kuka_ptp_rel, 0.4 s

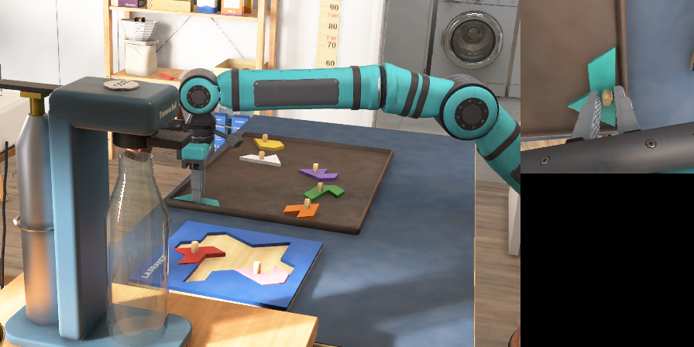R joints -13 43 50 0 87 10, 1026 226 32, 0 0 -100, -5 100 0, 18. Camera 612 1732 633, 17 -93 -33, -98 -20 4

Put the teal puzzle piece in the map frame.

PTP_REL {A1 -0.08, A2 -0.02, A3 -1.89, A4 0.10, A5 1.71, A6 0.31}
GRIP(0.0)
